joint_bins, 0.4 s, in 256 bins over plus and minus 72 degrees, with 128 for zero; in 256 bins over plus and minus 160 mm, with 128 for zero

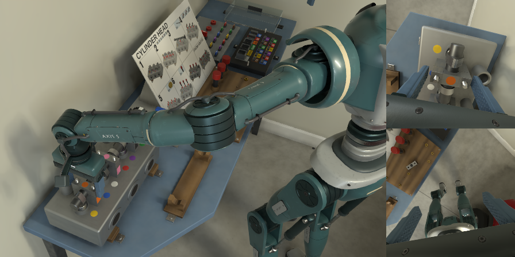R joints 120 32 -87 112 -59 97 -97, 342 -86 416, 0 0 -100, 0 -100 0, 110. L joints 74 107 -99 65 106 -70 -95, 171 743 150, 1 -1 -100, 77 64 0, 76. Torso joints 477. Base. Camera -415 815 942, 59 -37 -72, -47 -88 7

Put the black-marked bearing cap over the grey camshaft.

128 128 128 128 128 128 128 255 127 132 136 135 124 123 135 177 128 128 128 128
